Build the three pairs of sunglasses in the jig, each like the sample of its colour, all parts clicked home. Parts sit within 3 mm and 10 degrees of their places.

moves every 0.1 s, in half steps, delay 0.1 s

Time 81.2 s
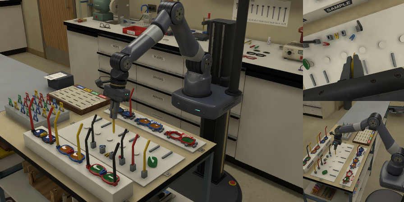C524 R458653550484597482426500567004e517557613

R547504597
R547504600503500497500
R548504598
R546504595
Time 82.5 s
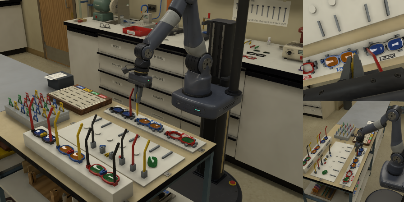C524 R479655593486598484426500567004e535539639

hold
R500500500
hold
R500500500
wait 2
R500510500
R501522502
R501524502
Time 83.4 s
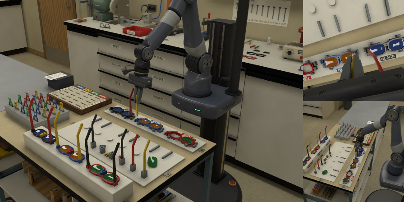C524 R479657593486598484426500567004e535539639

R500520503
R500514503
R500508500
hold
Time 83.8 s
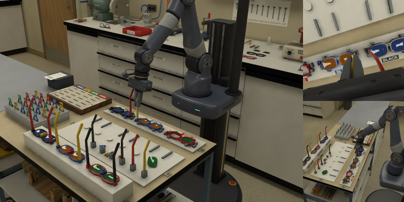C524 R479661593486598484426500567004e532540637

hold
R500510500
R500518500
R499520498
R499520498
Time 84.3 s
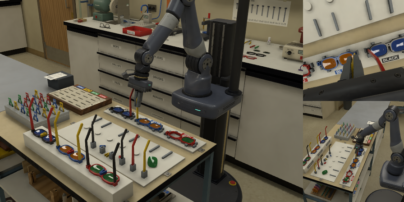C524 R479661593486598484426500567004e532541636

R500514500
R500508500
R500508500500500500500
hold
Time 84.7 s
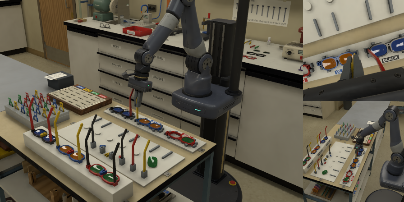C524 R479661593486598484426500567004e532541636

hold
R500502500
R501500502500500500519
R501498502
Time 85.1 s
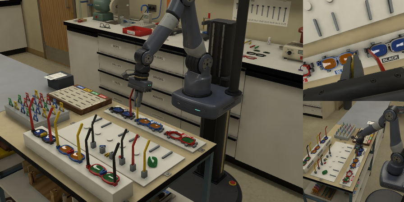C524 R479661593486598484426500567005e532541636

hold
hold
R498496501
R497482500
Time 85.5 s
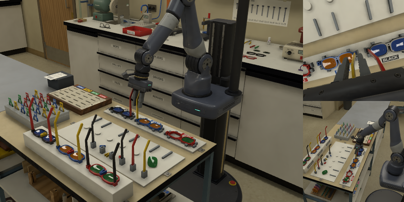C524 R479661593486598484426500567023e532541636

R492470491500500500512
R475476458500504500500
R456490425499508498500
R449508401499514496500
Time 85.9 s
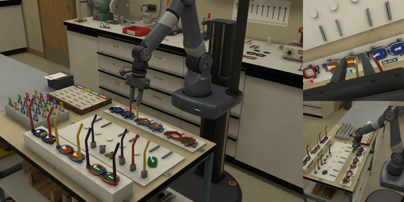C524 R476657587486598485427500568035e532540636

R451520389499522496500
R456524388499526496500
R457524384498526494500
R457526386498526494500
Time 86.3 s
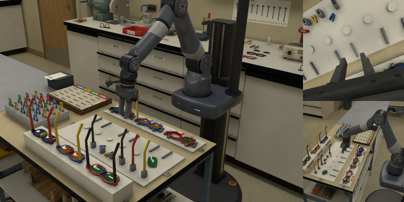C524 R465661563487598487440503580035e521550621

R458526388499526496500
R459524385499526496500
R458524388498528494500
R465522401498536494500
